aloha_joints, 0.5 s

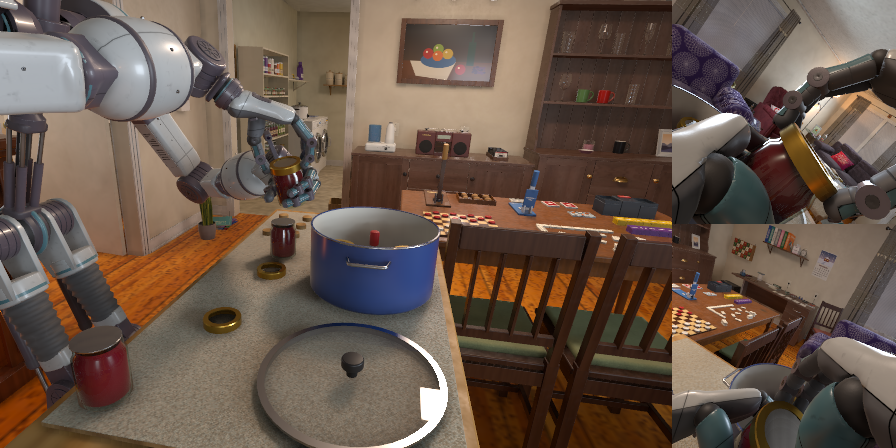R joints 91 46 -82 132 36 -71 82, 600 -2 291, 17 25 -95, 96 19 22, 62, tips 18 15 153, 35 98 154, 9 98 155. L joints 29 30 -25 113 82 -40 32, 602 -27 218, -16 -95 -26, -97 20 -11, 28, tips 21 -28 153, 34 -85 154, 8 -68 153. Torso joints 531. Base. Camera 838 -847 442, -13 94 -32, 99 15 4
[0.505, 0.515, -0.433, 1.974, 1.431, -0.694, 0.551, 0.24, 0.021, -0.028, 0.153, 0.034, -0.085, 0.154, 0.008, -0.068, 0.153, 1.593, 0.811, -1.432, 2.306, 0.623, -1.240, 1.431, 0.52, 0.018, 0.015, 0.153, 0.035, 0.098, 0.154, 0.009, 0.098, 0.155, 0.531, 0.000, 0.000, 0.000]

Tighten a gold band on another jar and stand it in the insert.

[0.475, 0.505, -0.423, 2.002, 1.337, -0.641, 0.604, 0.11, 0.021, -0.036, 0.152, 0.034, -0.083, 0.154, 0.008, -0.066, 0.153, 1.578, 0.689, -1.392, 2.300, 0.621, -1.625, 1.789, 0.40, 0.025, 0.049, 0.147, 0.031, 0.082, 0.152, 0.009, 0.082, 0.151, 0.530, 0.000, 0.000, 0.000]
